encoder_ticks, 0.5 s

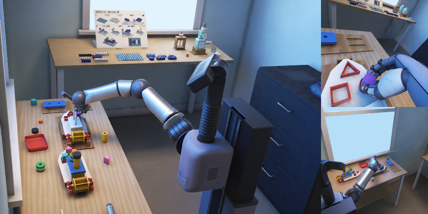R joints 140 57 0 64 88 70 -36, 421 -657 71, 30 -35 -89, -77 -64 -1, 19, tips 14 22 104, 20 53 106, 5 54 105, -9 36 46. Torso joints 625. Base. Camera 715 1089 1063, -35 -82 -46, -94 34 11
3642,2698,2048,2775,3046,2846,1641,19,14,22,104,20,53,106,5,54,105,-9,36,46,625,0,0,2048

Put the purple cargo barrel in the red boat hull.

3642,2698,2048,2775,3046,2845,1641,34,13,16,105,20,63,106,5,62,105,-9,34,51,625,0,0,2048
